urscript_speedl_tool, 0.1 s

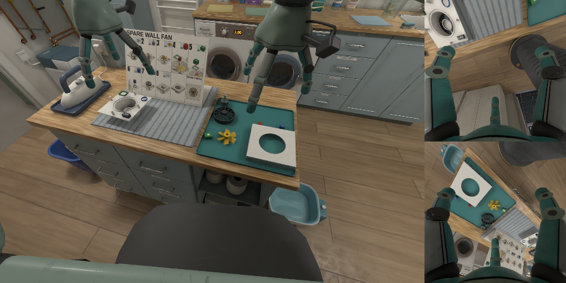R 123 217 332, 0 100 0, -100 0 7, 142, tips 0 -82 147, 71 41 147, -71 41 147. L -245 229 433, 0 100 0, 100 0 -7, 142, tips 0 82 147, 71 -41 147, -71 -41 147. Base. Head 4 51. Camera 555, 0 78 63, 100 0 0

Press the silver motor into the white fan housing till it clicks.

speedl(in_tool([-0.005, -0.003, 0.001, 0.00, 0.00, 0.00]), a=5) # right
rq_move(0) # right
set_thumb([0.000, 0.000, 0.000]) # right
set_index([0.000, 0.000, 0.000]) # right
set_middle([0.000, 0.000, 0.000]) # right
speedl(in_tool([-0.004, 0.003, 0.004, 0.00, 0.00, 0.00]), a=5) # left
rq_move(0) # left
set_thumb([0.000, 0.000, 0.000]) # left
set_index([0.000, 0.000, 0.000]) # left
set_middle([0.000, 0.000, 0.000]) # left
set_base([0.000, 0.000, 0.00])
set_head([0.00, 0.00])
